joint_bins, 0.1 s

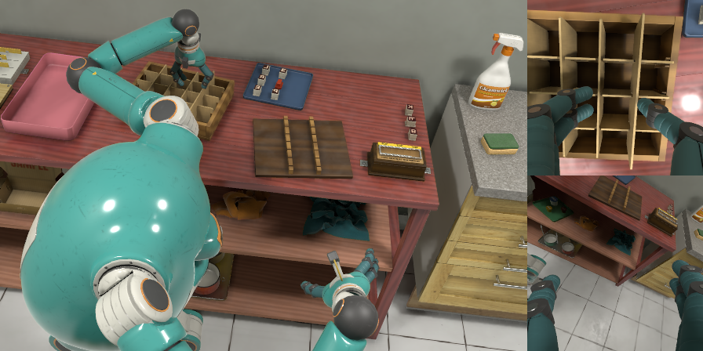R joints 68 52 -15 116 104 -80 36, 439 -54 1027, -2 80 -60, 86 32 40, 126, tips 0 -75 146, 12 74 147, -12 74 147. L joints -52 37 84 120 -99 98 -44, 11 646 933, 3 21 -98, 98 -19 -1, 52, tips 0 35 145, 12 -34 147, -12 -34 147. Torso joints 413. Base. Camera 282 -751 1998, -2 70 -72, 99 9 7

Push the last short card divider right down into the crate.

128 128 128 128 128 128 128 255 128 128 128 128 128 128 128 128 128 128 126 128 128 128 127 127 105 128 128 128 128 128 128 128 128 128 128 128 128 128
